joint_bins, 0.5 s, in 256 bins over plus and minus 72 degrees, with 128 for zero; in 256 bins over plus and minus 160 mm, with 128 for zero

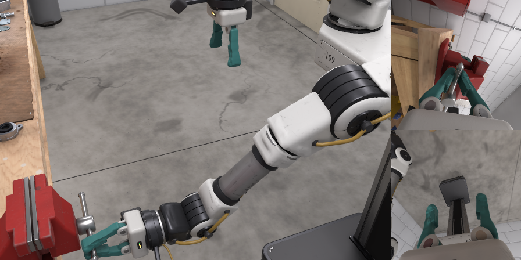R joints -11 9 -1 116 0 55 10, 410 -117 1050, 0 0 -100, 0 -100 0, 72. L joints -8 97 10 45 8 -54 75, 731 77 843, 100 1 0, 0 0 100, 2. Torso joints 685. Camera 703 518 1396, -27 -75 -61, -94 35 -1

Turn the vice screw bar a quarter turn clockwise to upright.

128 128 128 128 128 128 128 255 127 124 125 133 131 127 117 1 128
